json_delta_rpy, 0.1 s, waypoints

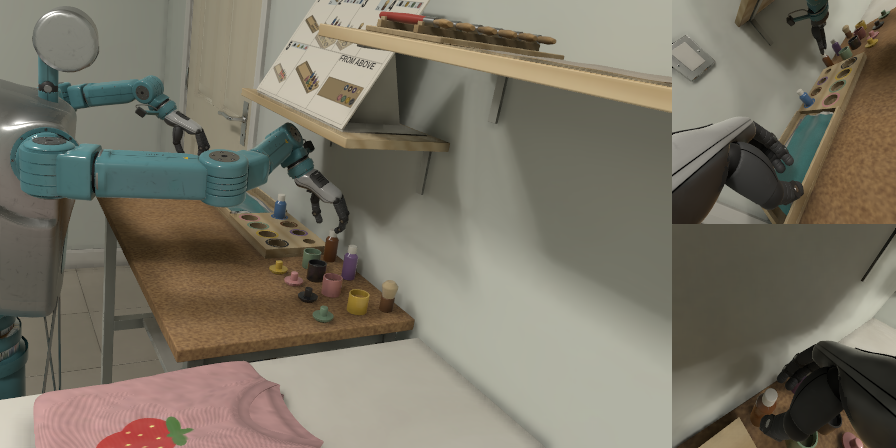R 726 -198 99, 30 14 -94, 42 -91 0, 46, tips 15 16 124, 22 77 125, 4 77 125. L 526 288 122, 15 -9 -98, -85 49 -18, 23, tips 15 -28 124, 21 -65 125, 4 -66 125. Base. Camera 13 -1403 563, 49 81 -32, 87 -47 15

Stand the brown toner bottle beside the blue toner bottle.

{"right": {"position": {"x": 9.3, "y": -2.4, "z": -11.0}, "rotation": {"roll": -0.1, "pitch": 0.0, "yaw": 0.3}, "thumb": {"thumb_x": 0.1, "thumb_y": 0.1, "thumb_z": 0.0}, "index": {"index_x": 0.0, "index_y": 0.1, "index_z": 0.0}, "middle": {"middle_x": -0.9, "middle_y": -0.3, "middle_z": -0.1}}, "left": {"position": {"x": 0.1, "y": 0.1, "z": -0.1}, "grip": 0.25, "thumb": {"thumb_x": 0.0, "thumb_y": 0.2, "thumb_z": 0.2}, "index": {"index_x": 0.1, "index_y": -1.4, "index_z": -0.2}, "middle": {"middle_x": 0.4, "middle_y": -0.5, "middle_z": 0.0}}, "base": {"forward": 0.0, "left": 0.7, "turn_left": 0.0}}
